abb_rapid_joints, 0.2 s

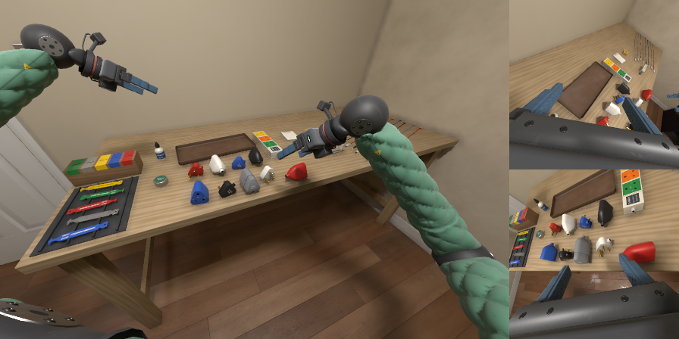R joints 57 27 -38 131 -110 92 39, 609 24 161, 30 64 -71, 73 -63 -26, 88. L joints 11 83 22 115 -79 67 7, 659 540 309, 71 -42 -57, -41 -90 16, 110. Torso joints 457. Camera 144 26 432, 78 20 -59, 25 -97 0
T_ROB_R: MoveAbsJ [57.0,27.2,-38.0,131.3,-109.6,92.0,39.0], vmax, fine, tool0;
T_ROB_R: g_MoveTo 88.0;
T_ROB_L: MoveAbsJ [10.5,82.9,22.0,115.3,-78.5,66.7,7.1], vmax, fine, tool0;
T_ROB_L: g_MoveTo 110.0;
Set_torso [457.2];

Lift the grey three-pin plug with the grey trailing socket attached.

T_ROB_R: MoveAbsJ [56.1,23.2,-41.4,132.7,-115.5,92.8,49.9], vmax, fine, tool0;
T_ROB_R: g_MoveTo 83.0;
